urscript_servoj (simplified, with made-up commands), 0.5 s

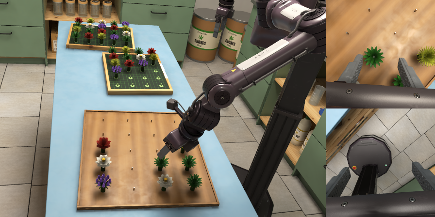R joints 148 26 -146 143 -39 16 -173, 308 -155 205, 0 0 -100, 0 -100 0, 110. L joints 67 124 -107 94 -34 28 49, 205 630 95, 39 -15 -91, -34 -94 1, 62. Torso joints 849. Base. Camera -7 1368 780, 27 -77 -57, -90 -42 14
right: servoj([2.5835, 0.4608, -2.5543, 2.4894, -0.6839, 0.2809, -3.0114])
right: rq_move(0)
left: servoj([1.1613, 2.1564, -1.8711, 1.6421, -0.5877, 0.4906, 0.8470])
left: rq_move(111)
set_torso([0.849])
set_base([0.000, 0.000, 0.0000])

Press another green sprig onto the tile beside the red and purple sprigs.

right: servoj([2.5837, 0.4615, -2.5556, 2.4896, -0.6840, 0.2806, -3.0127])
left: servoj([1.1559, 2.1288, -1.9115, 1.5493, -0.5562, 0.5497, 0.8037])
set_base([0.000, 0.000, 0.0004])
